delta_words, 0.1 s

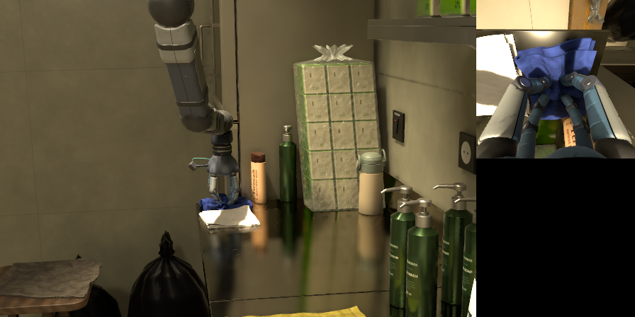R -59 545 2059, 0 100 1, 63 0 78, 27, tips 0 -18 147, 22 0 148, 0 24 148, -24 0 148. Base. Camera 1369, 0 20 98, 100 3 0

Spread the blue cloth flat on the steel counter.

R left 1 down 3 near 2 tipaway 0 close 13t500510495i484500493m500486494r513500493 B500500500
